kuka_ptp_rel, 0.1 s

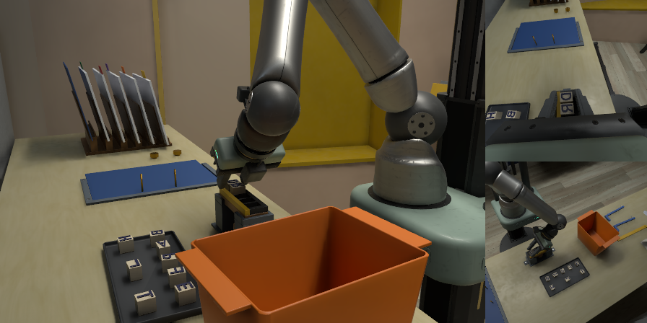R joints -148 -33 -121 126 114 -85 156, 420 -42 98, 0 -72 -69, -100 0 0, 35. Torso joints 382. Camera 703 679 360, -37 -88 -28, -92 39 -2

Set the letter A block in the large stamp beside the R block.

PTP_REL {A1 0.40, A2 0.55, A3 0.44, A4 -0.09, A5 0.39, A6 -0.11, A7 -0.54}
